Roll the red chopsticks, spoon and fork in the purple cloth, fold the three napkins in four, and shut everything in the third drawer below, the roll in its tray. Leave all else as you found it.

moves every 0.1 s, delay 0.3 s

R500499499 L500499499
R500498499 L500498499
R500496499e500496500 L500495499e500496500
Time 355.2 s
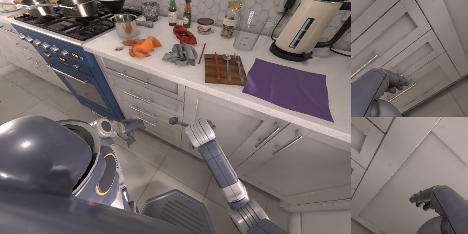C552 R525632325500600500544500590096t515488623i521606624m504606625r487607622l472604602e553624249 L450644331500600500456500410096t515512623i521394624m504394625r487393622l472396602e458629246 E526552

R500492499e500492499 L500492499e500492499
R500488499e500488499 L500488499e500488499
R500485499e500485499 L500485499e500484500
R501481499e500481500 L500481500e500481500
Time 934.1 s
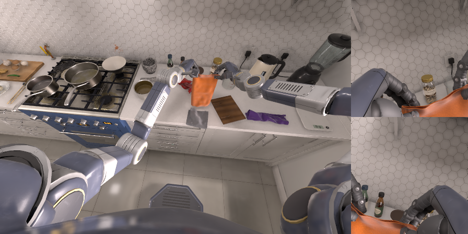C557 R551613386457579544515458589000t515540624i523554625m506554625r490543556l478541551e610549283 L526615390555578528486542410000t516460624i524447626m505448625r490457556l478458551e457616289 E506557

hold
hold
hold
hold
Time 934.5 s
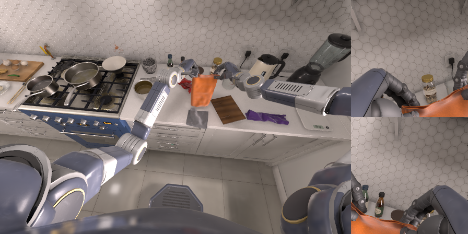C557 R551613386457579544515458589000t515540624i523554625m506554625r490543556l478541551e610549283 L526615390555578528486542410000t516460624i524447626m505448625r490457556l478458551e457616289 E506557

R498500499 L498500498
R498502499e497503504 L498502498
R497506498e497504504 L498506498
R497508498e498507503 L497508498500501500500
R496510497e498508503 L497510496
R496510494e498508503 L497510494
R496511491e499506501 L497511491e499503497
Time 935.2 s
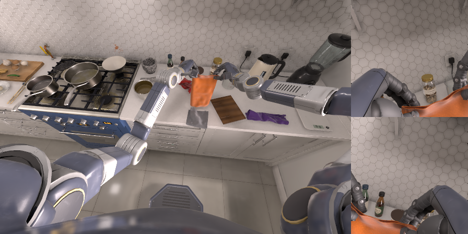C557 R550615386457579544515458589000t515540624i523554625m506554624r490543556l478541551e609551284 L525616390555578528486542410000t516460624i524447626m505448625r490457556l478458551e456616288 E506557

R497511488500500501500e501508500 L496511488501500500500
R497511486 L496512486
R497511486 L497512485
R496512486 L497512486
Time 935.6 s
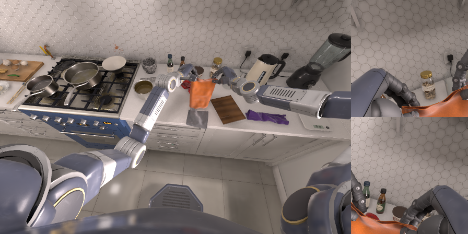C557 R549620384457579544515458589000t515540624i523554625m506554624r490543556l478541551e609552284 L525620388556579527485542410000t516460624i524447626m505448625r490457556l478458551e455618286 E506557

R497512486 L497511486
R497512486 L497511486
R497511485 L497511485499500501500
R497510485 L497510485
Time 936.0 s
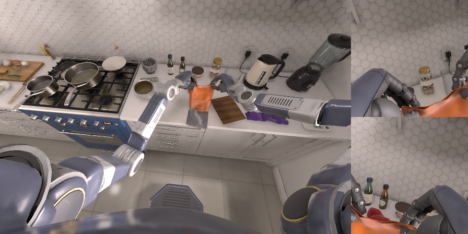C557 R548625378456578545515458589000t515540624i523554625m506554624r490543556l478541551e611557282 L523626383556578528485543411000t516460624i524447626m505448625r490457556l478458551e454622280 E506557

R496510485499500500500 L497511485499500500500
R497511485 L497511485
R497510485e503512493 L497511485
R497510486e504514491 L497510485
